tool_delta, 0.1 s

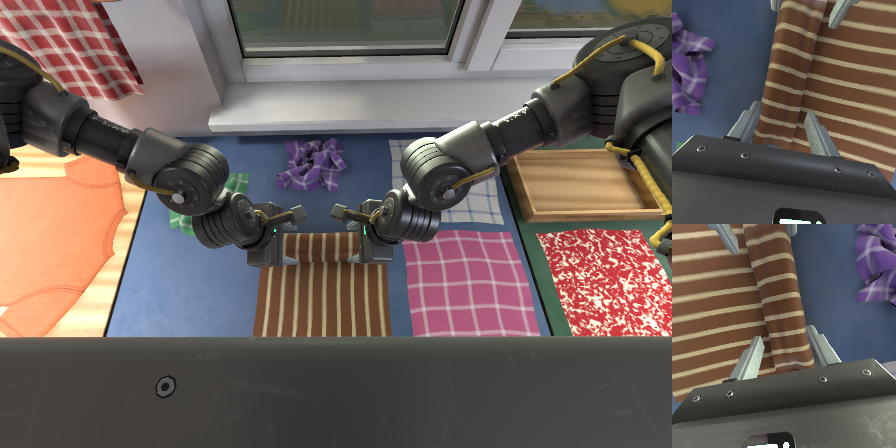R 37 627 290, -35 91 21, -2 -23 97, 60. L -95 628 287, 34 91 23, 2 24 -97, 60. Base. Head 0 62. Camera 1475, 0 88 47, 100 0 0

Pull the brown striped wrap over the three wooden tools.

R498507506510494503503 L499493506489494497500 B500500500 E499500
